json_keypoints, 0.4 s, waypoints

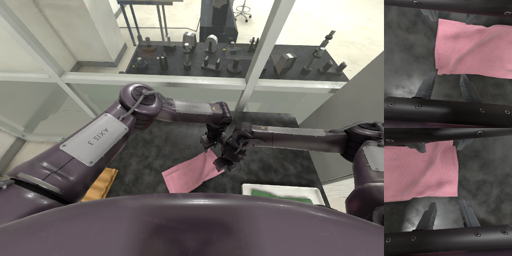R 340 -151 906, 4 2 -100, 47 -88 0, 44. L 435 -98 906, -4 1 -100, -47 88 3, 48. Base. Head 0 58. Camera 125 -2 1603, 53 0 -85, 0 -100 0
{"right": {"points": [334.4, -153.2, 1025.9, 324.6, -122.6, 905.9, 354.9, -179.1, 906.2]}, "left": {"points": [440.1, -99.3, 1026.2, 418.9, -67.8, 907.5, 450.6, -127.7, 905.3]}, "base": [0.0, 0.0, 0.000], "head": [0.000, 1.011]}

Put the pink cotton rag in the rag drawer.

{"right": {"points": [332.6, -149.0, 942.9, 322.7, -118.3, 823.0, 353.0, -174.8, 823.2]}, "left": {"points": [439.7, -99.4, 942.0, 418.5, -67.8, 823.3, 450.2, -127.7, 821.0]}, "base": [0.0, 0.1, 0.000]}
